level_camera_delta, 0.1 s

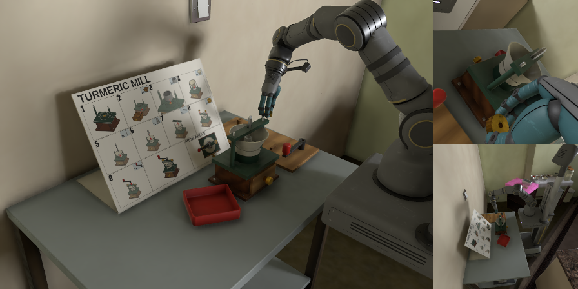R 175 494 1055, 0 100 1, -49 1 -87, 18, tips 13 23 104, 18 54 105, 4 52 106. Base. Camera 640, 2 50 86, 100 -5 0

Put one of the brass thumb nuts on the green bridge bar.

R487457455500479500485t502520493i499488496m500494497 B500500500
